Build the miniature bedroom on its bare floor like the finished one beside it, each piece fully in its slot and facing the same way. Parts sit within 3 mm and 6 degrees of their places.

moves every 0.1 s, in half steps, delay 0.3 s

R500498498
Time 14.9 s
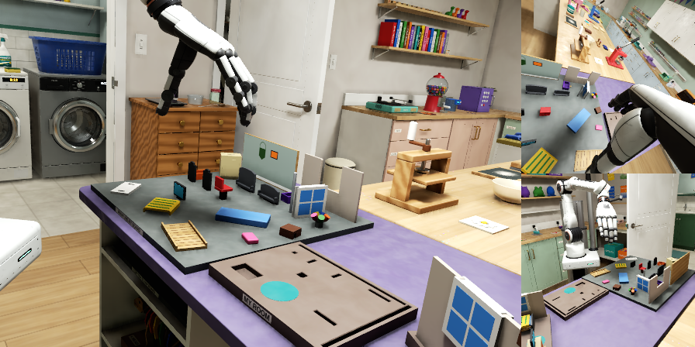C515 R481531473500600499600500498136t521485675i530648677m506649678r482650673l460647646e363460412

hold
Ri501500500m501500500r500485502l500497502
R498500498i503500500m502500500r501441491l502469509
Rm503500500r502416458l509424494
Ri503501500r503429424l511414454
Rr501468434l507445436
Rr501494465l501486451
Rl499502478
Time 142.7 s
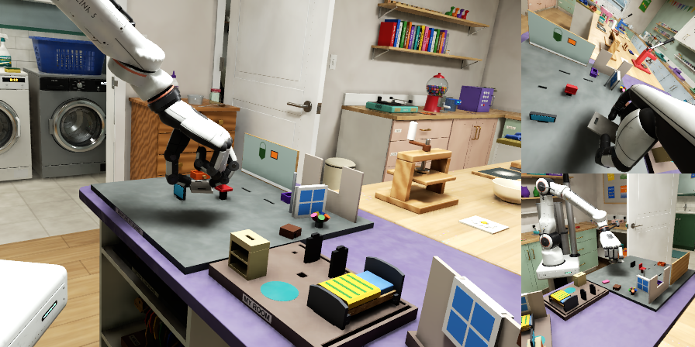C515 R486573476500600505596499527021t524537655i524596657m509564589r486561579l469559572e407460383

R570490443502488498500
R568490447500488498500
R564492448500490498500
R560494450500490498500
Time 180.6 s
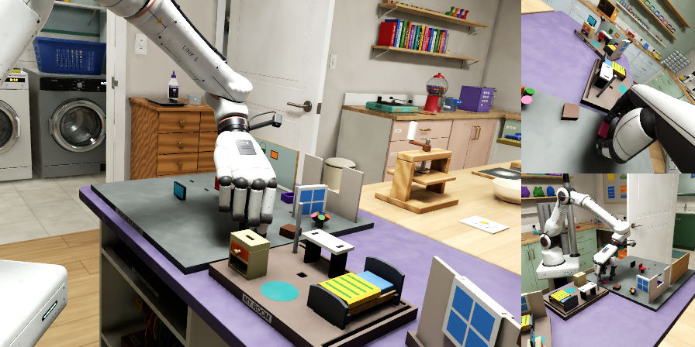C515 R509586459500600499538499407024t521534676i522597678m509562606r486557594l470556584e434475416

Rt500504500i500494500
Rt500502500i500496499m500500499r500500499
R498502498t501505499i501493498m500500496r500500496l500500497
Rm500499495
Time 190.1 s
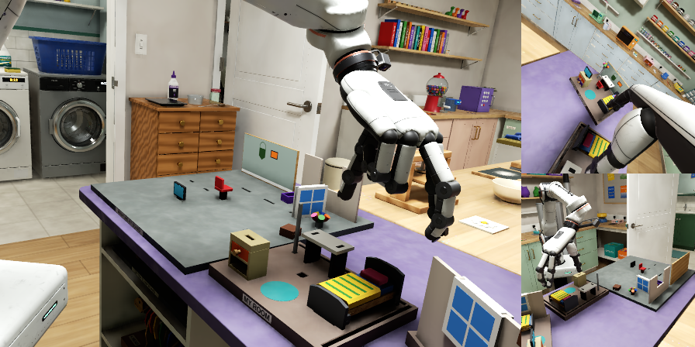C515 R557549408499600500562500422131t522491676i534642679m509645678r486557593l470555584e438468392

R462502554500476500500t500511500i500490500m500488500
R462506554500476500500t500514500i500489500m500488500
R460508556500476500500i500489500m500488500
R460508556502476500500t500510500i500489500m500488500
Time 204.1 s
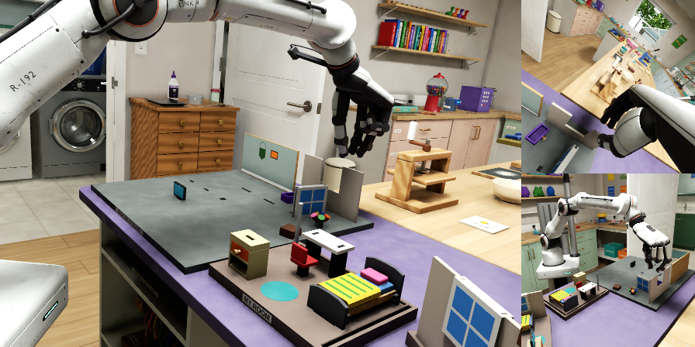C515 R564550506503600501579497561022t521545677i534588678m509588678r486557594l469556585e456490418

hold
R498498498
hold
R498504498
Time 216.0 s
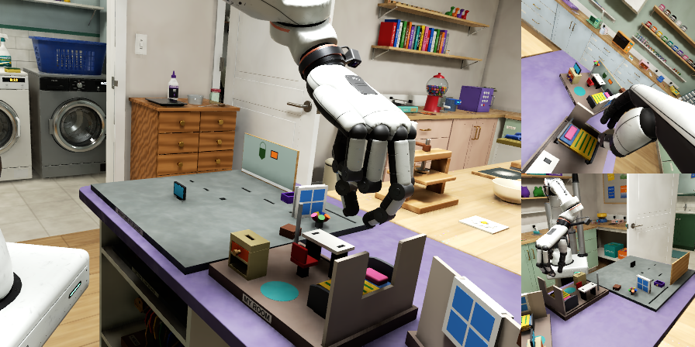C515 R547549402503600495564495423020t521546677i534587678m509587678r486557593l470556585e423461400

hold
hold
hold
hold
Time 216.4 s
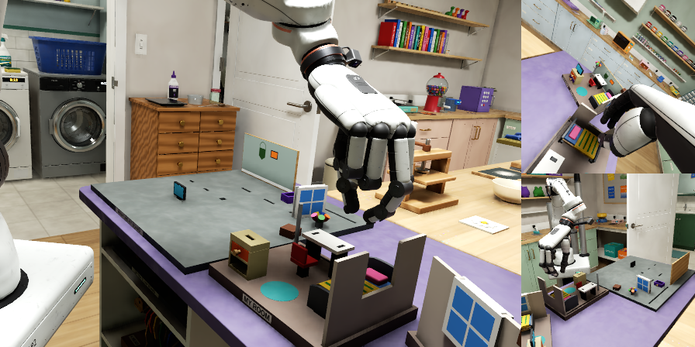C515 R546549401503600496564495423020t521546677i534587678m509587678r486557593l470556585e423461400

hold
R497480508t500495500i500505500m500505499
R498464524500502500500
R496474558500504500500
R495500590500504502500
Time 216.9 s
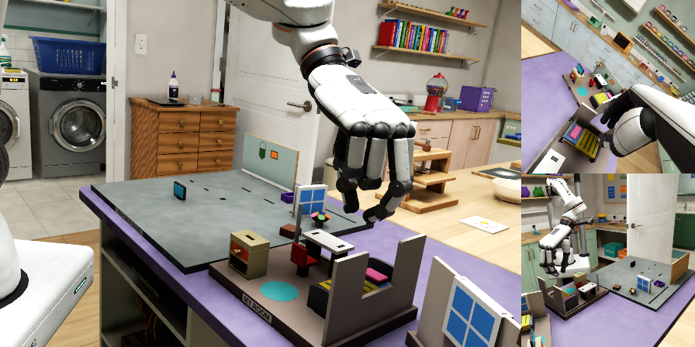C515 R546549402503600496564495423020t521546677i534587678m509587678r486557593l470556585e422461401

R495512610500506502500
R494514612500506500500
R495516610502506500500
R495516608504506502500
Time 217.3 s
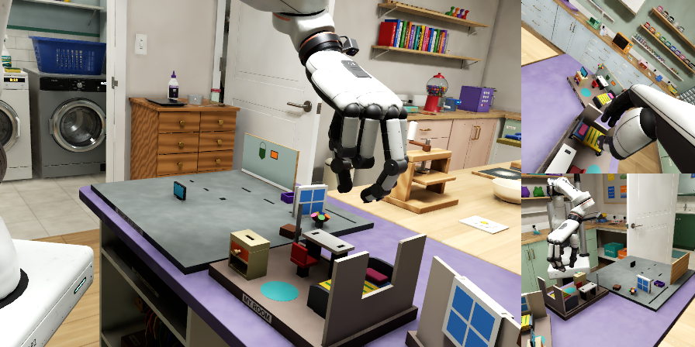C515 R546545420503600495561495421030t521541677i534592678m509592677r486557593l470556585e427462405

R495516610502506502500
R494518612502506500500
R495518610502506500500
R495516606504506502500
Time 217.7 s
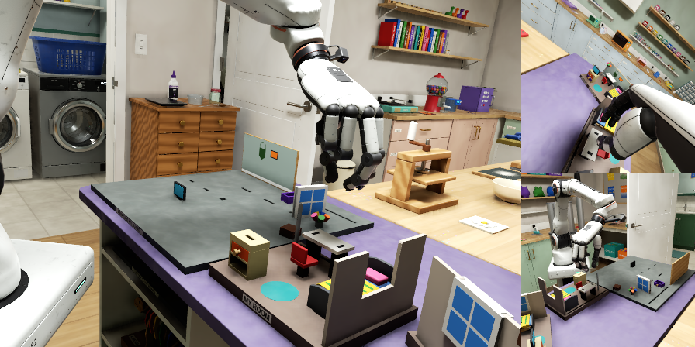C515 R545548441502600496557495418030t521541677i534592678m509592677r486557593l470556585e436466416

R495516610504506500500
R495514606502504500500
R495514610502504500500
R495516610502506500500
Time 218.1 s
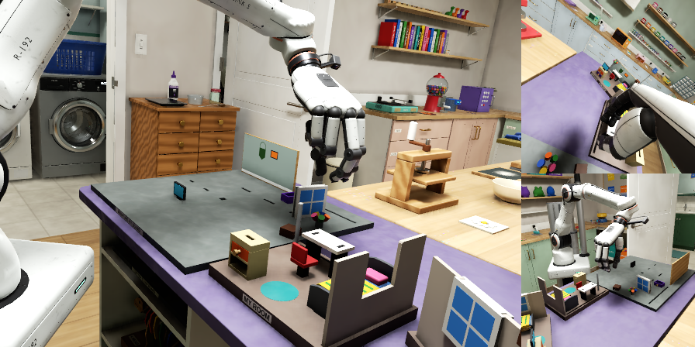C515 R544552466502600496553495415030t521541677i534592678m509592677r486557593l470556585e444475429

R495522604502506500500
R496526592504504500500
R498528556504502500500
R499528524
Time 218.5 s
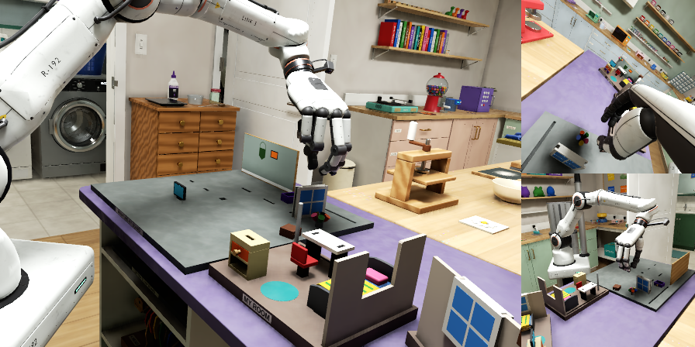C515 R543556490502600496549495413030t521541677i534592678m509592677r486557593l470556585e452489446

R499520506
R500510498
R498502496
hold
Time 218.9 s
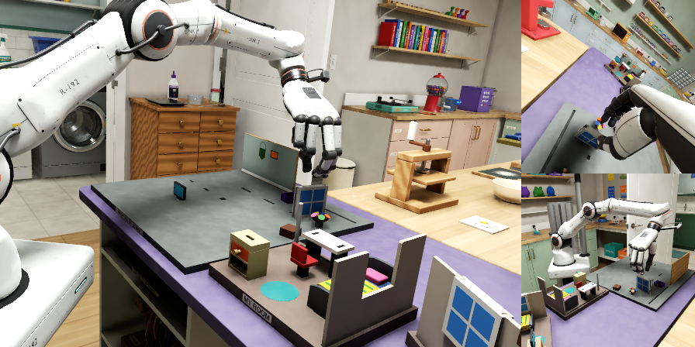C515 R543563501501600496547496412030t521541677i534592678m509592677r486557593l470556585e454497452

hold
hold
hold
hold
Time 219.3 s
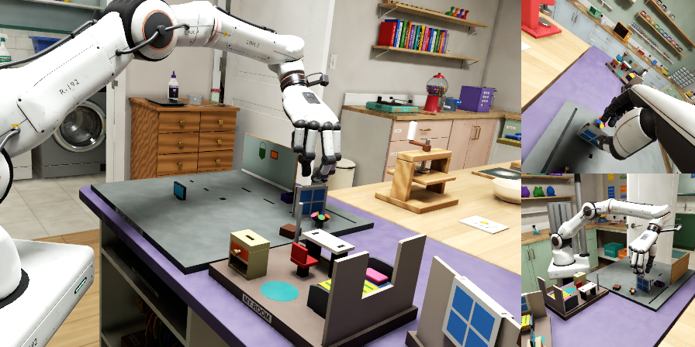C515 R543564501501600497547497412030t521541677i534592678m509592677r486557593l470556585e454497451

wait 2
R498514498
R498532498
R498542498
R498536498
R496518498
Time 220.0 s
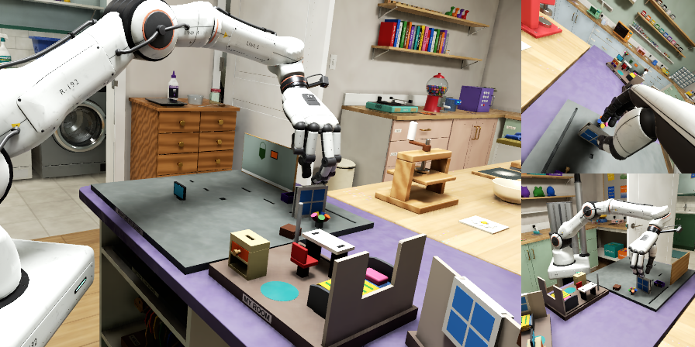C515 R543567501501600497547497412030t521541677i534592678m509592677r486557593l470556585e454497452

R496504498
R498496498
Rt500504500i500498500m499498500
Rt500506500i500496500m499496500
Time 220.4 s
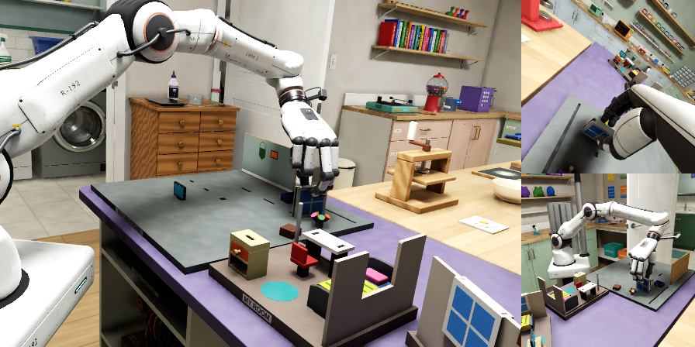C515 R543573501501600497547497412030t521541677i534592678m509592677r486557593l470556585e454497452

Rt500506500
Rt500505500i500496500m500496500
Rt500504500i500496500m500496500
Rt500504500i500496500m500496500
Rt500504500i500496500m500496500
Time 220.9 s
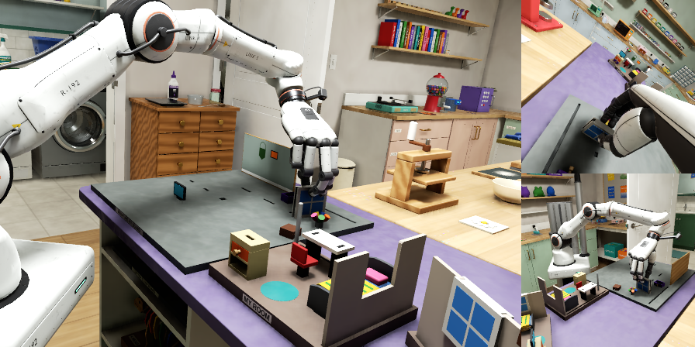C515 R543573501501600497547497412020t521547677i534588678m509589677r486557593l470556585e455497452

Rt500504500i500496500m500496500
Rt500499500i500498500m500496500
Rt500506498i499498499m500498499l500500499
Rt501514495i499495498m500496497r500500496l501500496
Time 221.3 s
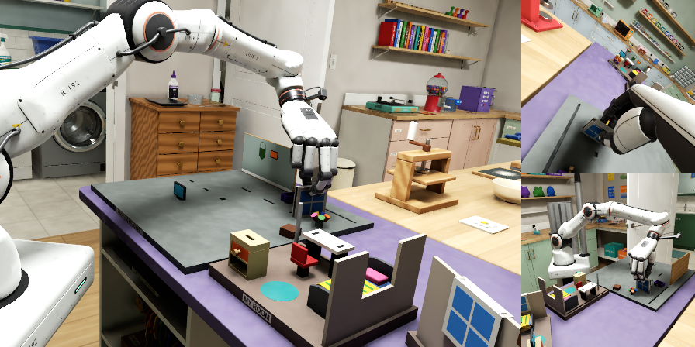C515 R543572501501600497547497412012t521551677i534584678m509584678r486557593l470556585e455497452

Rt502521493i499493497m500494496
R498494498t502518494r500500496l501501496
R498480498i498492497r500500496l501501496
R499462494m499492497r500500496
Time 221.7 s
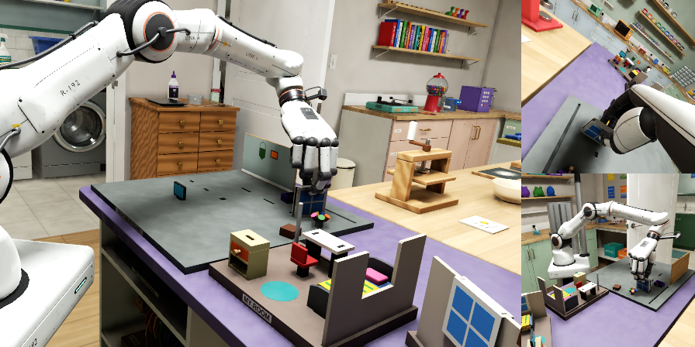C515 R543573501501600497547497412009t521553676i534583678m509583677r486557590l470556582e455497452

R501446472r499501496l500501497
R504440446500498500500r499501496l500501497
R504450420
R506462402500496500500m500493497r500501496l500501497
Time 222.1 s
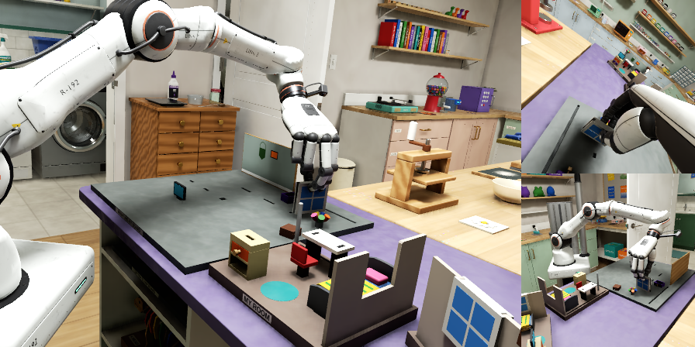C515 R543567500501600497547497412009t521553676i533583677m509583677r486557586l470557578e454494450

R507468392498496500500
R507466392498496500500r500502498l500501497
R507468392498496500500
R507466392500496500500r499502499
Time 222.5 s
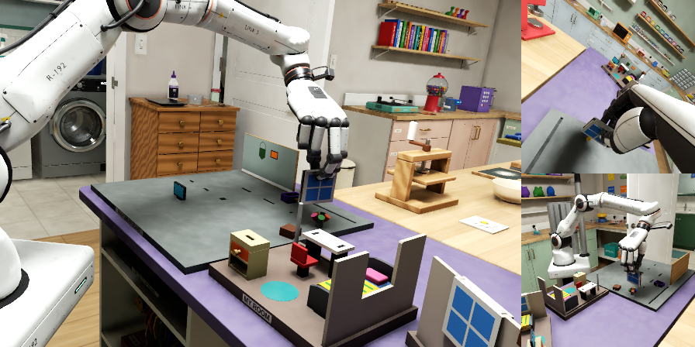C515 R545558482502600498550497413009t521553676i533583677m509583677r486558582l469559574e449480436

R507468396500496500500
R507468392498496500500
R507468394498496500500
R507466392498496500500
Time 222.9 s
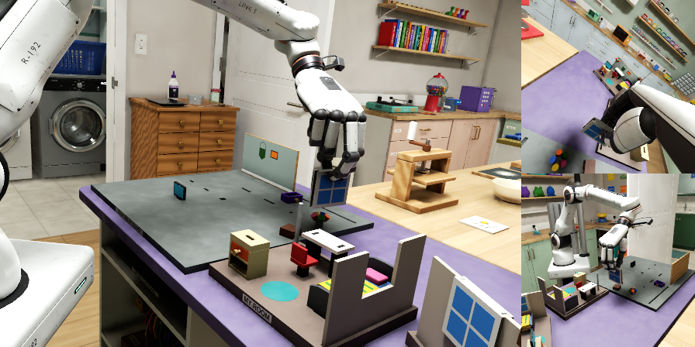C515 R547551459502600498553497415009t521553676i533583677m509583677r486560580l469559572e442471422

R507468392498496500500
R507468392498496500500
R509468392498496500500
R509468392498496500500
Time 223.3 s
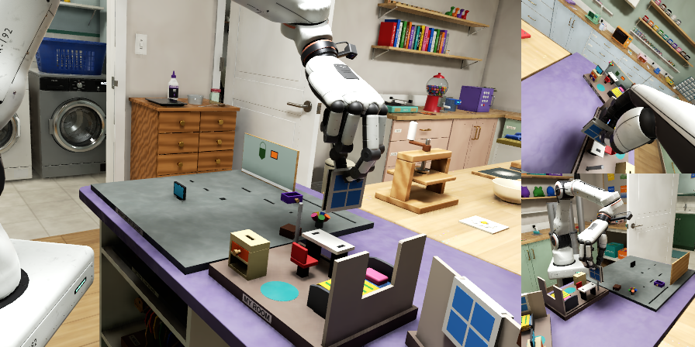C515 R549545436501600498556498417009t521553676i533583677m509583677r485560580l469559572e435465411

R507468394498496498500
R507468396498496498500
R507474398
R507484410498498500500
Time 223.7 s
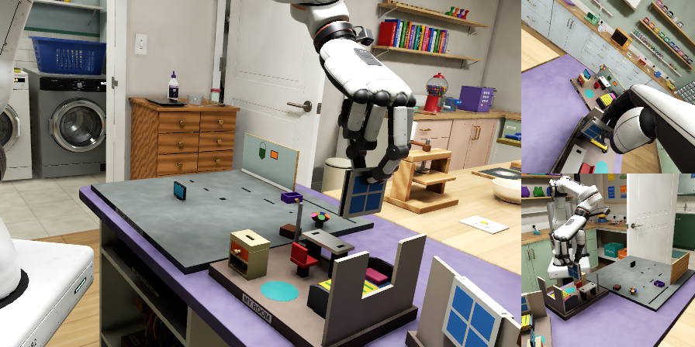C515 R551538413501600498559498419009t521553676i533583677m509583677r485560580l469559572e429462403

R504502440
R501518472
R499520492498500498500
R498512498
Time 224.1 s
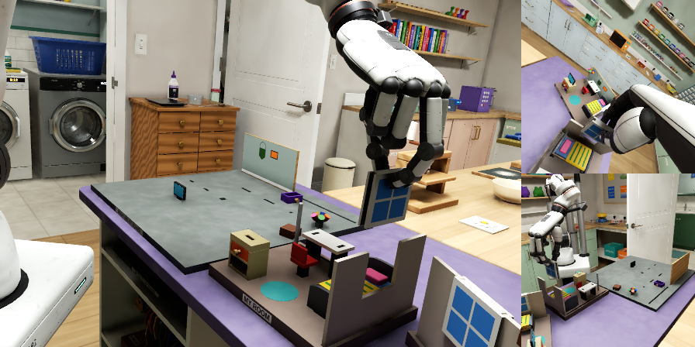C515 R552534392501600498561498421009t521553676i533583677m509583677r485560580l469559572e426461400

hold
hold
hold
hold
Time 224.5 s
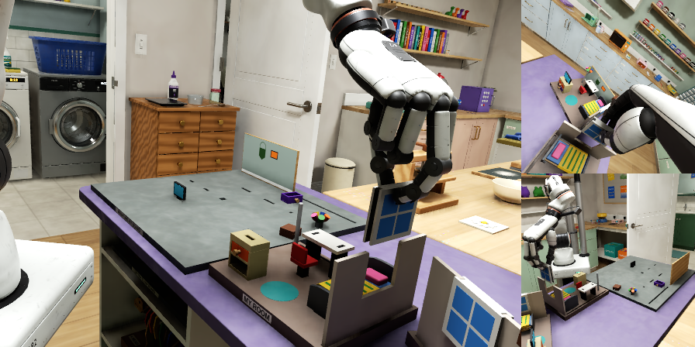C515 R553538390502600497561497421009t521553676i533583677m509583677r485560580l469559572e426461399

hold
R498500502
hold
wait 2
R498500500
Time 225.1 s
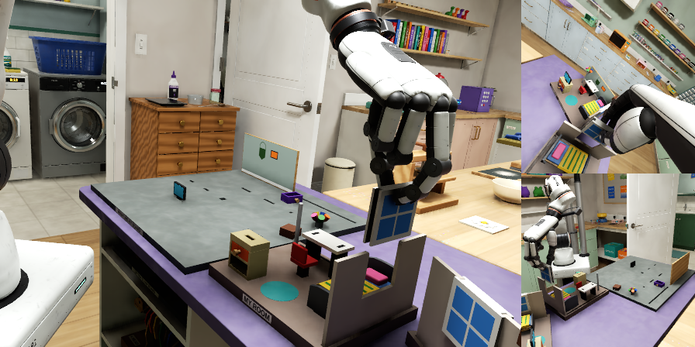C515 R553538390502600497561496421009t521553676i533583677m509583677r485560580l469559572e426461399

R496504500500498500500
R496506500
R496506500
hold
R498502500
hold
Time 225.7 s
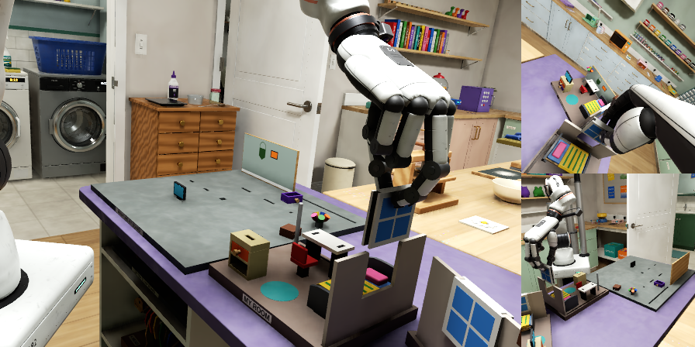C515 R552539390502600497562496421009t521553676i533583677m509583677r485560580l469559572e426461399

R498502500
R498504500
R498510500
R498522498
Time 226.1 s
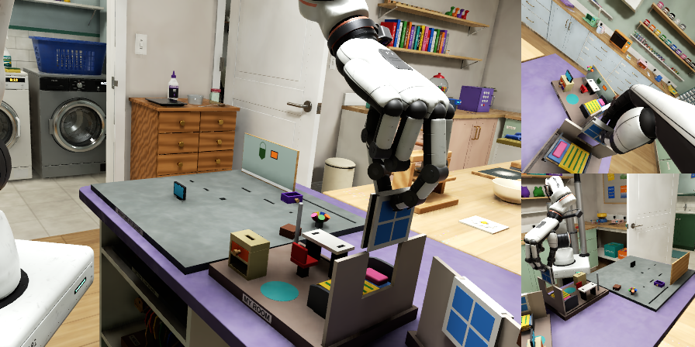C515 R552540391502600497562496421009t521553676i533583677m509583677r485560580l469559572e426461399

R498534498
R498540500
R498540500
R496540500
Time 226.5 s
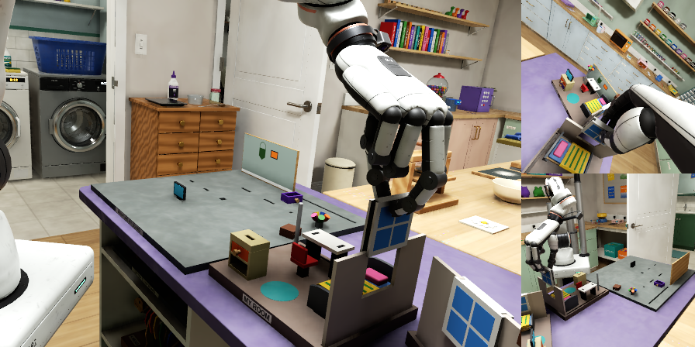C515 R552544391502600497562496421009t521553676i533583677m509583677r485560580l469559572e427462400

R496538500
R498540500
R498536498
R498522498
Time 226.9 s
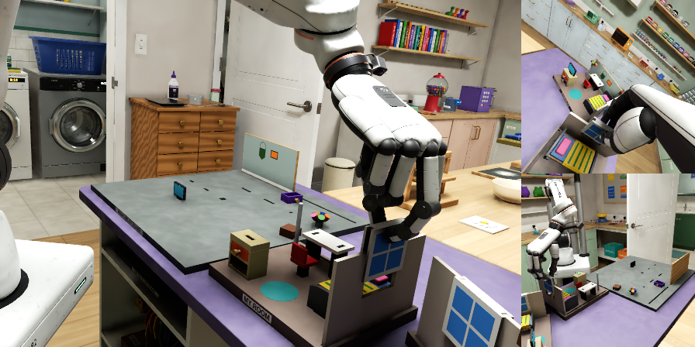C515 R552553391502600497562496421009t521553676i533583677m509583677r485560580l469559572e429462400

R498504500
hold
Rt501516495i499492498m499492497r500501499
Rt501512496i500494498m500494497
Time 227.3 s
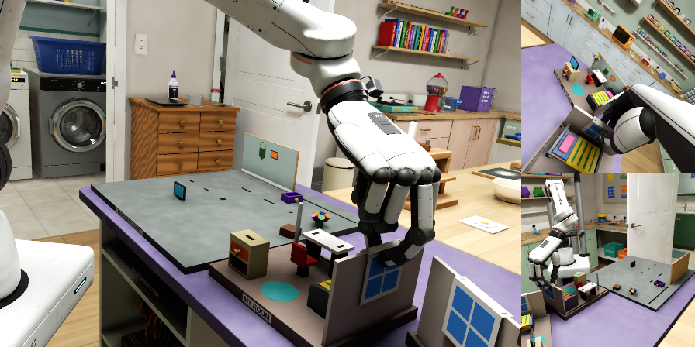C515 R552560391502600497562496421009t521553676i533583677m509583677r485560580l469559572e430463400

Rt500504499i500498499m500498499
Rt500499500i500501500m500501500r500499500
Rt500499500i499502500
Rt500498500i499502500m500502500
R498500498t500498500i500502500m500503500
Rt500493500i500505500m500506500r500500502l500499502
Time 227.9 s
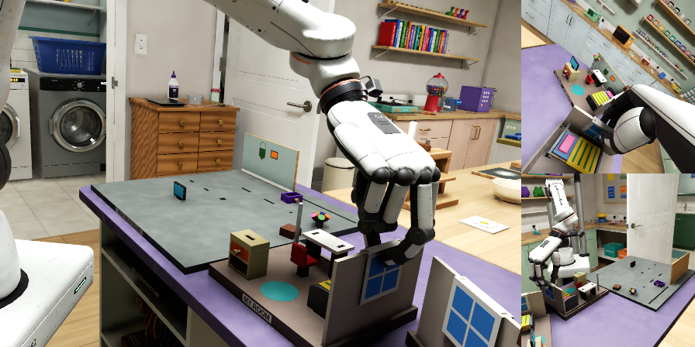C515 R552560391502600497562496421012t521551676i534584678m509584677r486560580l469559572e430463400

Rr500499502
Ri500503500r500498508l500499506
Rr500498506l502496506
R498494500t500499500l501498508
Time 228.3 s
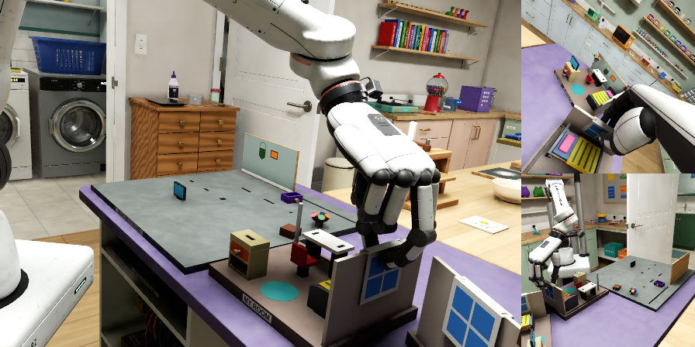C515 R552560391502600497562496421020t521547676i533588677m509589677r486560581l469559573e430463400

R498478500m500500501r500500503
R498458502500498500500t500496501i501504501m500503501r500500503l500501504
R498444516500496500500t500490500i501509500m500509500r500500503l501500502
R496444536500494500500t500486500i500514500m500514500r500500503l501500502
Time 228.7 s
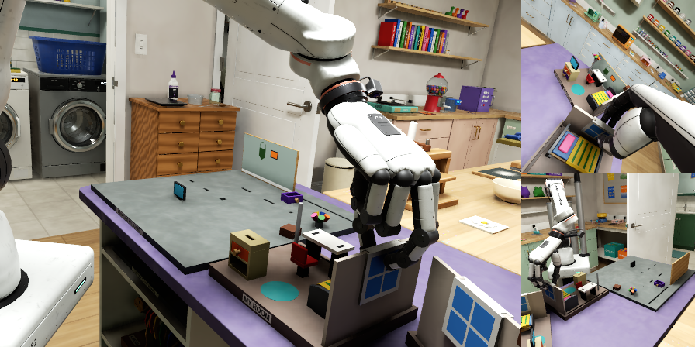C515 R552559391502600497562496421025t521543676i533590677m509590677r486557588l469555581e430462400

R493474566502488500500t501487500i500512500m500512500r500500503
R492506592502482502500r500500503
R491522602500480502500
R491524604502482500500t500499500i500501500
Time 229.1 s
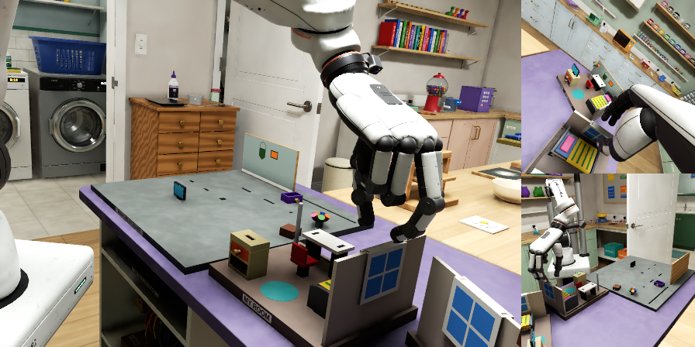C515 R552549399502600497566496425052t521530677i534603678m509604678r486557592l470556584e426462401

R491522604504482500500
R491524604504480502500
R491524604502480502500
R491524604502480500500
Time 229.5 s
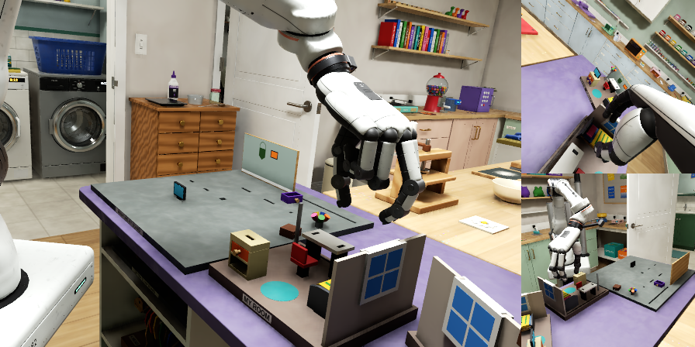C515 R551553419502600497575497434058t522527677i534606678m509606678r486557594l470556585e428462405

R493522604504480500500
R493520602504480500500
R491522602504480502500
R491522602504480502500
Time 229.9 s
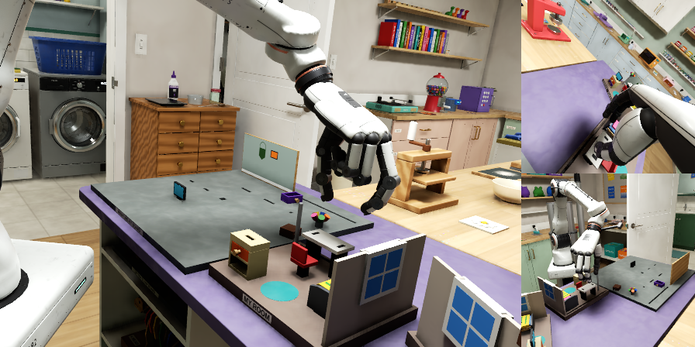C515 R549558442501600497584498446058t522527677i534606678m509606678r486557594l470556585e432464411

R492522600504480500500
R494522600504480500500
R494526594504482500500
R494532578502486500500
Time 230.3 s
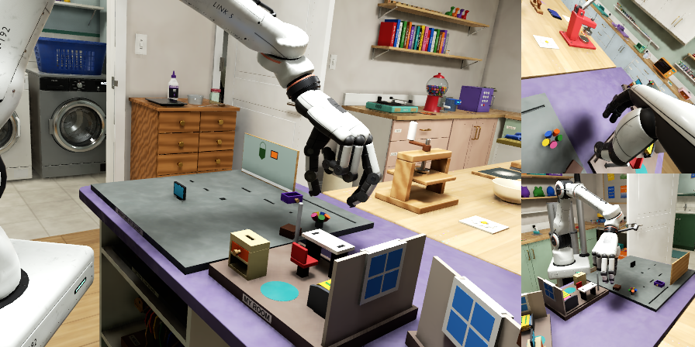C515 R548563465500600498591499459058t522527677i534606678m509606678r486557594l470556585e436467418

R495534550502490500500
R498528520
R500518504
R498510500
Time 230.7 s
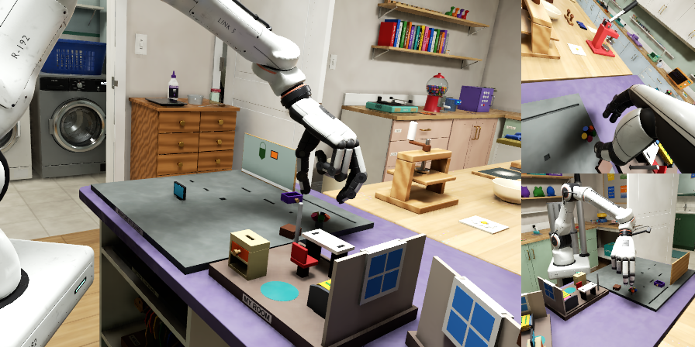C515 R547570484499600498595500470058t522527677i534606678m509606678r486557594l470556585e441472426

R498504498
hold
hold
hold
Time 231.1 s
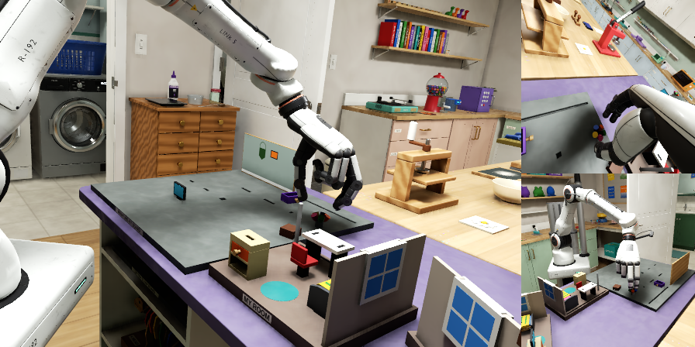C515 R547574486499600499596500471058t522527677i534606678m509606678r486557594l470556585e442472427

hold
hold
R498496496
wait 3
R498512498
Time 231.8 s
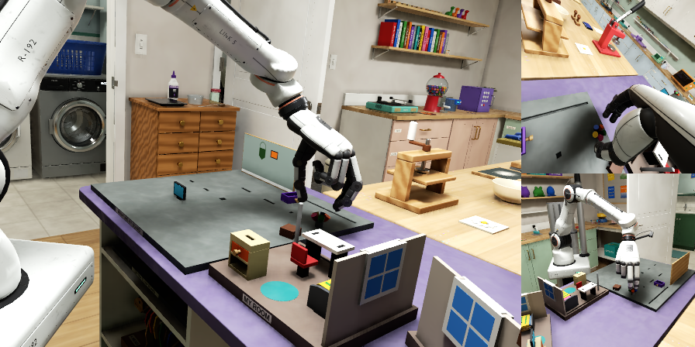C515 R547574485499600499596500471058t522527677i534606678m509606678r486557594l470556585e441472427

R498526498500498500500
R498538498
R498538498
R498536498
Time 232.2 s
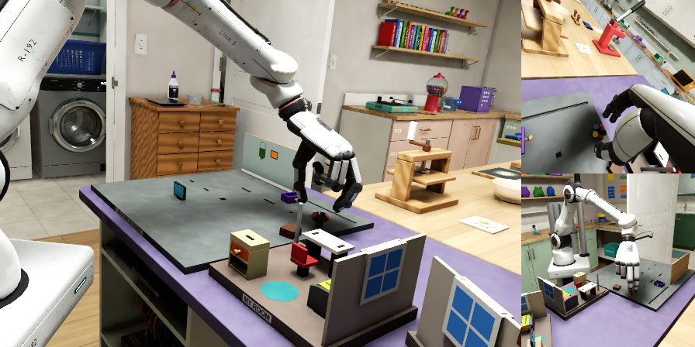C515 R547577485499600499596501472058t522527677i534606678m509606678r486557594l470556585e442473427

R498530498
R498514498
hold
hold
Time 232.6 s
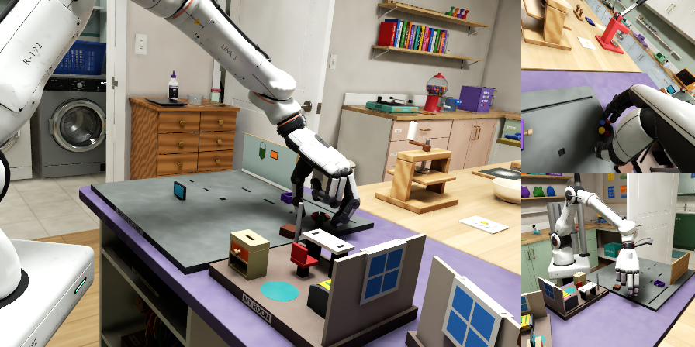C515 R547585485499600499596501472058t522527677i534606678m509606678r486557594l470556585e444475429

R498498500t500504500i500497500m500497500
Rt500506500i500495500m500495500
Ri500495500m500495500
Rt500505500i500495500m500495500
Rt500504500i500495500m500495500
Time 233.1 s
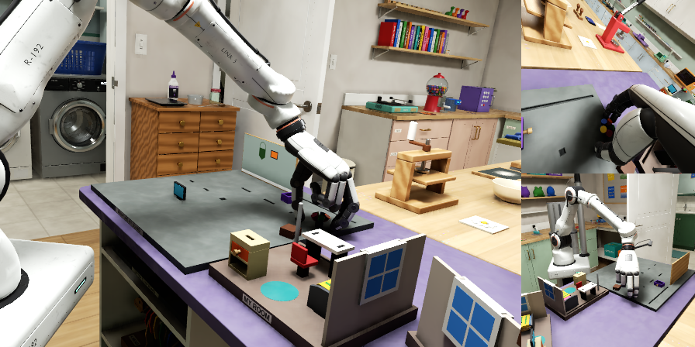C515 R547586485499600499596500472054t522529677i534604678m509604678r486557594l470556585e444475429

Rt500504500i500495500m500495500
Rt500504500i500495500m500495500
Rt499505500i500495500m500495500
Rt499505500i500495500m500495500
